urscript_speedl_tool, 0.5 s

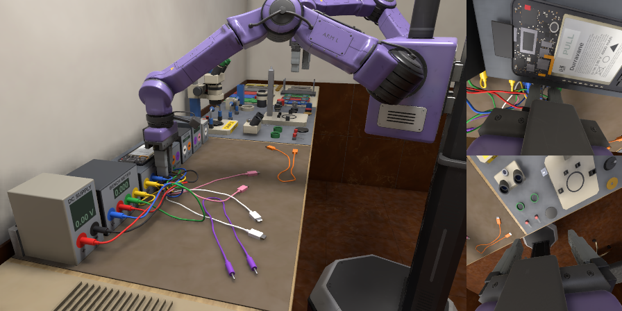R 257 152 1294, 0 100 0, 54 0 84, 94. L -182 357 799, 0 100 0, 26 0 97, 18. Base. Camera 412, 0 37 93, 100 0 0

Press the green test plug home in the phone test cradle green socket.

speedl(in_tool([0.000, 0.000, 0.000, 0.00, 0.00, 0.00]), a=5) # right
rq_move(1) # right
speedl(in_tool([-0.008, 0.039, -0.088, 0.00, 0.00, 0.00]), a=5) # left
rq_move(191) # left
set_base([0.000, 0.000, -0.002])
